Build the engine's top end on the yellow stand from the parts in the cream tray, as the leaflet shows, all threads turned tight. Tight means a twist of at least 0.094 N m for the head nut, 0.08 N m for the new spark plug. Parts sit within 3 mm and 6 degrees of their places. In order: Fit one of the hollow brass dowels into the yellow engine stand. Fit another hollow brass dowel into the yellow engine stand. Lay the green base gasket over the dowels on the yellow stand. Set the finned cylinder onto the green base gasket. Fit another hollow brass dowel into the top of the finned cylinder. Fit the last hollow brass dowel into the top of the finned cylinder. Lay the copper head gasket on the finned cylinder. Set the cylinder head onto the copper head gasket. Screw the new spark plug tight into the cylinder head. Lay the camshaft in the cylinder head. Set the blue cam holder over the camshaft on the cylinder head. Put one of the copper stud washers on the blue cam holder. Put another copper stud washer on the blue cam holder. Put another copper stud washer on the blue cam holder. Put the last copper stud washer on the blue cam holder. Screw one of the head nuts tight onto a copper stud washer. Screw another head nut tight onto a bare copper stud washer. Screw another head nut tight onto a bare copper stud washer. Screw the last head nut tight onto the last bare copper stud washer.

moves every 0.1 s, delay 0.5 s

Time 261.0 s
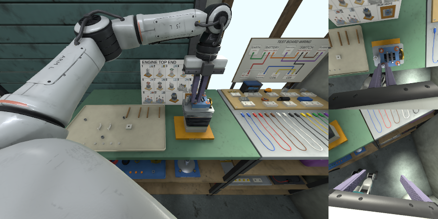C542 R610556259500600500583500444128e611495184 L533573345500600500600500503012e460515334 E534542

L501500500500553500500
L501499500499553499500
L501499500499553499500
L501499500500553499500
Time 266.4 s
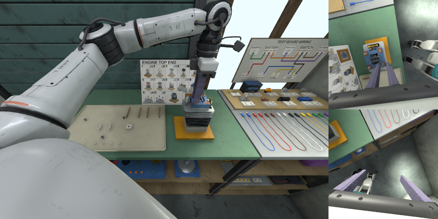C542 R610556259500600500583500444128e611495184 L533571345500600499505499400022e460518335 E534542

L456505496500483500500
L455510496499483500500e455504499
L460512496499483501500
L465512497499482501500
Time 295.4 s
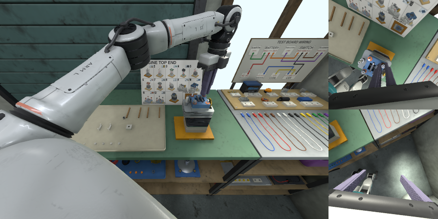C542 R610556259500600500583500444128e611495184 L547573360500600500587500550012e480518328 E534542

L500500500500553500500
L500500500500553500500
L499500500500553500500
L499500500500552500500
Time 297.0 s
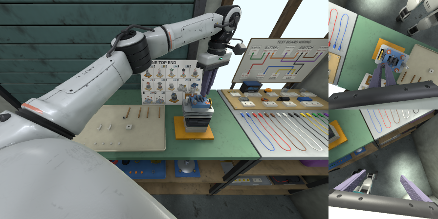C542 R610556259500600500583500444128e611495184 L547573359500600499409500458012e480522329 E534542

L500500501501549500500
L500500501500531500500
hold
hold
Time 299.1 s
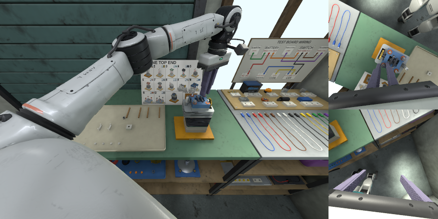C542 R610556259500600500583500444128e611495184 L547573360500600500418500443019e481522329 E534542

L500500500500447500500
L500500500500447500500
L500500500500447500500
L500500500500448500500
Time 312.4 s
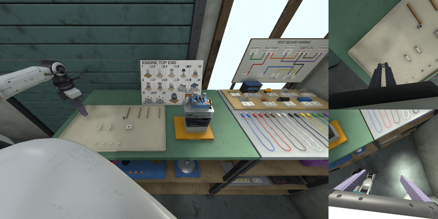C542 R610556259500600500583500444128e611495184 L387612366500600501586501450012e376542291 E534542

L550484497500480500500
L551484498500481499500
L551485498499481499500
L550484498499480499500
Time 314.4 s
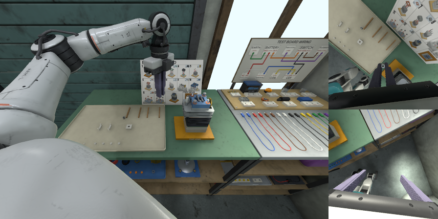C542 R610556259500600500583500444128e611495184 L496576361499600500562500578012e428524334 E534542

L533497499500488500500
L520505499500494500500
L508505500501497499500
hold
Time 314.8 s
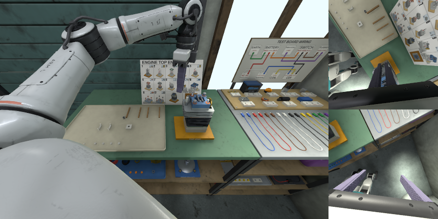C542 R610556259500600500583500444128e611495184 L521568360499600500532500595012e449518335 E534542

L500500500
hold
hold
hold
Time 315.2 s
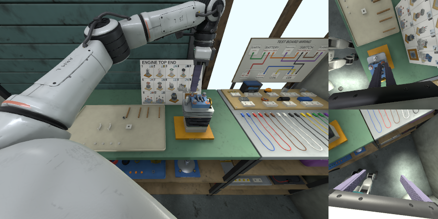C542 R610556259500600500583500444128e611495184 L533568359499600500517500599012e465516333 E534542

hold
L499503500499501500500
L498506500
L499506500
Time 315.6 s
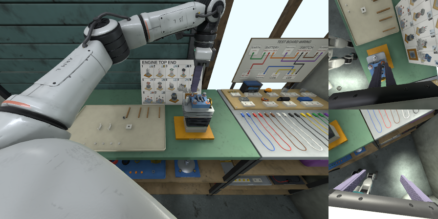C542 R610556259500600500583500444128e611495184 L534568360500600501516499599012e465516333 E534542

L500505500
L500504499
hold
L500504500
hold
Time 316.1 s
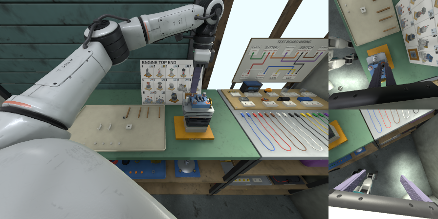C542 R610556259500600500583500444128e611495184 L533569360500600500517500599012e464517333 E534542

hold
L500503500
L500506500500503500500
L500505500500522500500
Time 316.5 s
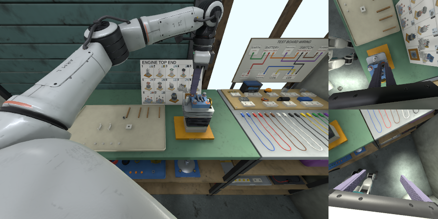C542 R610556259500600500583500444128e611495184 L533570359500600500517500599012e464518333 E534542

L499501500500542500500
L499501500500550500500
L499501500500551500500
L499501500500552500500
L499501500500552500500
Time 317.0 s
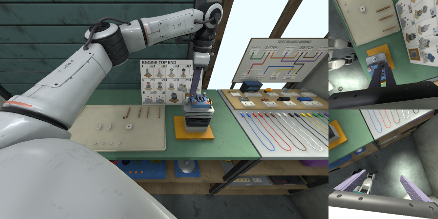C542 R610556259500600500583500444128e611495184 L533572359500600500519500598013e464518334 E534542

L499501500500552500500
L499501500500552500500
L499501501500552500500
L499501501500552500500
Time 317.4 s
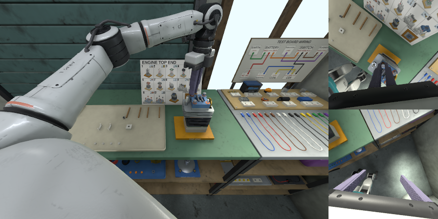C542 R610556259500600500583500444128e611495184 L533572359500600500578500563012e464520334 E534542

L499501501500552500500
L500501500500552500500
L500501500500552500500
L500501500500552500500
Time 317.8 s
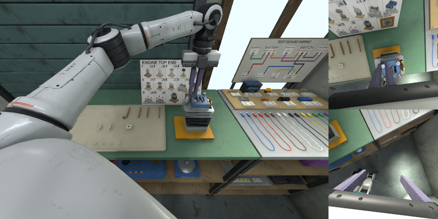C542 R610556259500600500583500444128e611495184 L533572359500600500599500489012e464521335 E534542

L500501500500552500500
L500501500499552500500
L500501500499552500500
L500501500500552500500
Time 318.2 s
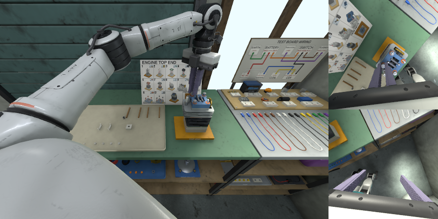C542 R610556259500600500583500444128e611495184 L533572359500600500569500428012e464522335 E534542

L500501500500552500500
L500501500500552500500
L500501500500552500500
L500501500499552500500
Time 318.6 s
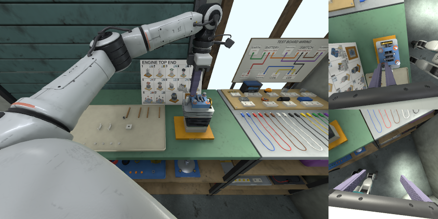C542 R610556259500600500583500444128e611495184 L533572359500600500488500401012e465523335 E534542

L500501500499552500500
L500501500500552500500
L500501500500552500500
L500501500500552500500
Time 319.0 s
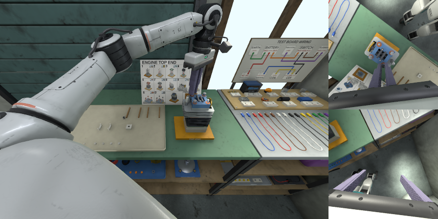C542 R610556259500600500583500444128e611495184 L533572360500600500421500439012e465524335 E534542

L500501500500552500500
L499501500500549500500
L499501500500530500500
L499501500500510500500
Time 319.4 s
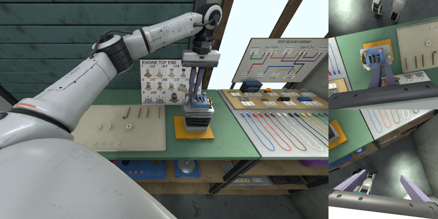C542 R610556259500600500583500444128e611495184 L533572360500600499400500503012e465524335 E534542

hold
hold
L499501500500499500510
L499501500500495500507
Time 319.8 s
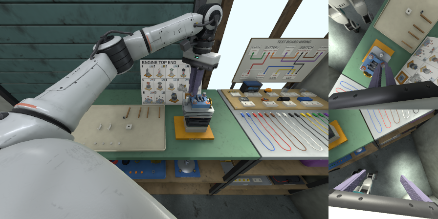C542 R610556259500600500583500444128e611495184 L533572360500600500438500579012e465525335 E534542

L499501500500477500500e499496500
L499501500500457501500
L499501500500448500500
L500499500500447500500
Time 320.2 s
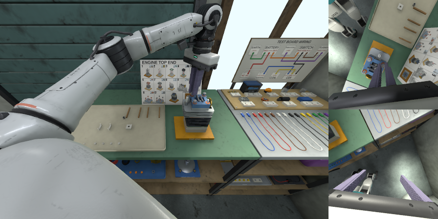C542 R610556259500600500583500444128e611495184 L533572360500600500446500584012e465525335 E534542

L500499500500447500500
L500500500500447500500
L500500500500447500500
L500500500500447500500
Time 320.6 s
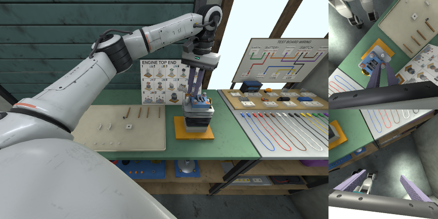C542 R610556259500600500583500444128e611495184 L533573360499600500415500553019e465524335 E534542

L500500500500447500500
L500500500500448500500
L500500500500448500500
L500499500500447500500
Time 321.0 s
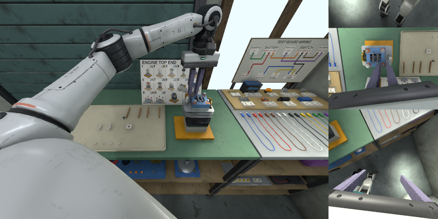C542 R610556259500600500583500444128e611495184 L533573360500600500403500476019e465524335 E534542

L500499500500447500500
L500500500500447500500
L500500500500447500500e498494499
L500500500500447500500
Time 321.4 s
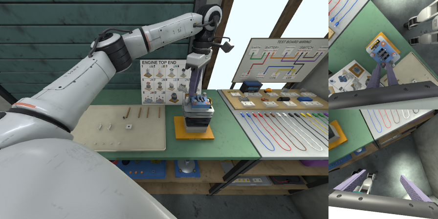C542 R610556259500600500583500444128e611495184 L533573360500600500450499414019e465523335 E534542

L500500500500447500500
L500500500500448501500
L500500500500448501500
L501500500501447500500
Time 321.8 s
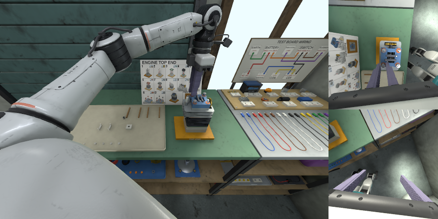C542 R610556259500600500583500444128e611495184 L533572359500600499518499402019e464523335 E534542

L501500500501447500500
L500500500500447500500
L500501500500447500500
L500500500500447500500
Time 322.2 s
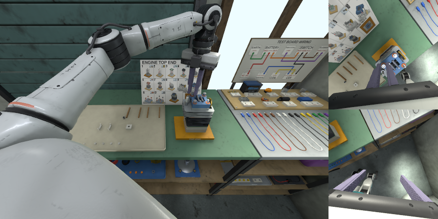C542 R610556259500600500583500444128e611495184 L533572359500600499588500453019e464521334 E534542

L500500500500448500500
L499500500500451500481
L499500500500469500500
L500500500500489500500
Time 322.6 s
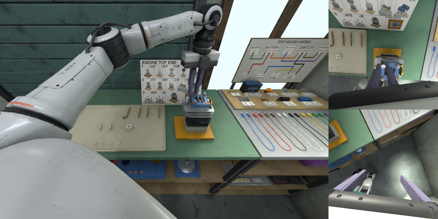C542 R610556259500600500583500444128e611495184 L533572360500600500595500531019e464520334 E534542

hold
L500500500499504500500
L500500500499523500500
L500500500500543500500
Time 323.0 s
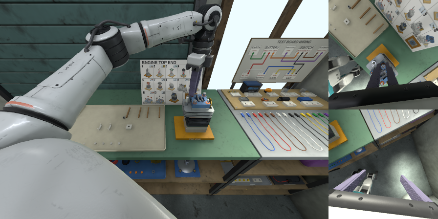C542 R610556259500600500583500444128e611495184 L533573360500600500554500584019e464520334 E534542

L500500499500552500500
L500500499500553500500
L500500499500553500500
L500500499500553500500
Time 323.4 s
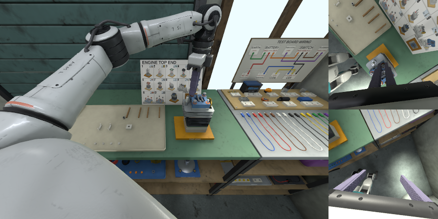C542 R610556259500600500583500444128e611495184 L533572360500600499552500586012e464520334 E534542

L500500499500553500500
L499500499500553500500
L499500499499554500500
L499500499499554500500
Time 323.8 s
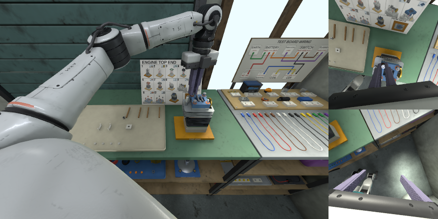C542 R610556259500600500583500444128e611495184 L533573360500600500597500525012e464521334 E534542

L499500499500553500500
L499500499500553500500
L498500500499553500500
L498500500499553500500
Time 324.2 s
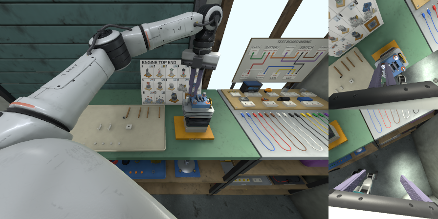C542 R610556259500600500583500444128e611495184 L533573360500600500585500447012e464522334 E534542

L498500500500553500500
L498500500500553500500
L498500500500553500500
L498500501500553500500
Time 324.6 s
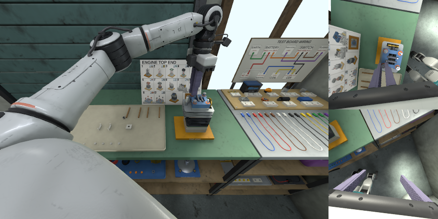C542 R610556259500600500583500444128e611495184 L533573359500600500520500402012e464523335 E534542

L499500501500553500500
L499500501500553500500
L499500501500553500500
L499500501501553500500
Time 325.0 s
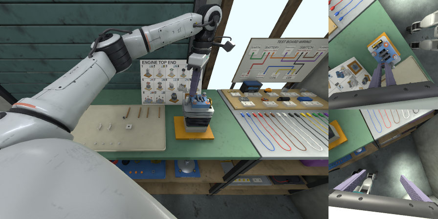C542 R610556259500600500583500444128e611495184 L533573359500600500452500412012e464524335 E534542

L499500501501553500500
L500500501500553500500
L500500501500553500500
L500500501500549500500
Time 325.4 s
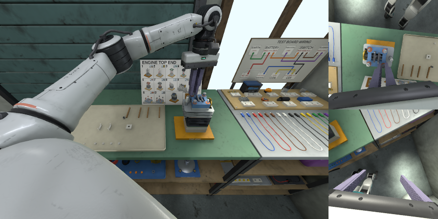C542 R610556259500600500583500444128e611495184 L533573359500600499401500484012e465525335 E534542

L500500501500531500500
hold
hold
hold
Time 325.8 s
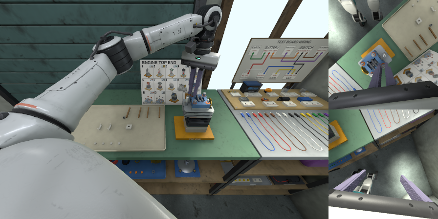C542 R610556259500600500583500444128e611495184 L533573359500600499420500560012e465525335 E534542

L500499501500499500510
L500499501500495500507e498496499
L500499501501477500500
L500500501501457500500
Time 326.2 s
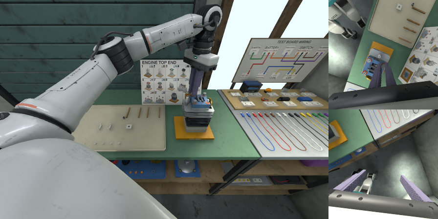C542 R610556259500600500583500444128e611495184 L533573359499600499448500585012e465525335 E534542

L500500501500448500500
L500500501500446500500
L501500500500447500500
L500500500501448500500
L500500500500447500500
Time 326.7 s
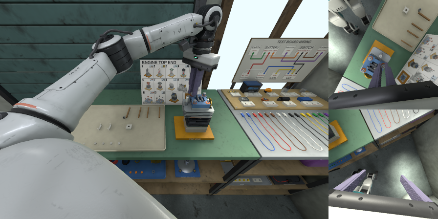C542 R610556259500600500583500444128e611495184 L533573359499600499430500571012e465524335 E534542

L500500500500447500500
L500500500500447500500
L500500499500447500500
L500500499500447500500
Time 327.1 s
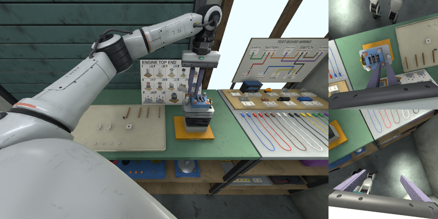C542 R610556259500600500583500444128e611495184 L533573360500600499400500499019e465524335 E534542

L500500500500448500500
L500500500500448500500
L500500500500447500500
L500499500500447500500e500494499
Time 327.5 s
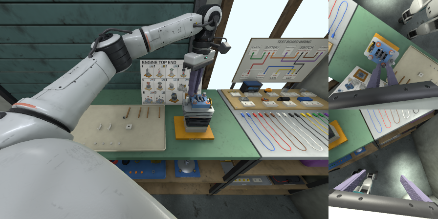C542 R610556259500600500583500444128e611495184 L533573360500600500432500427019e465524335 E534542

L500499500500447500500
L500500500500447500500
L500501500500447500500
L500500500500448500500
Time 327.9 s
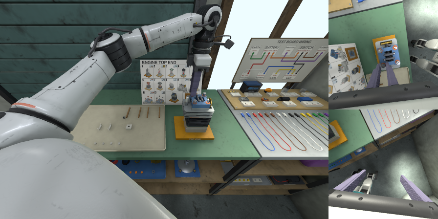C542 R610556259500600500583500444128e611495184 L533573359500600500505500400019e464523335 E534542

L500500500500448501500
L500500500500447501500
L500500500500447500500
L500500500500447500500
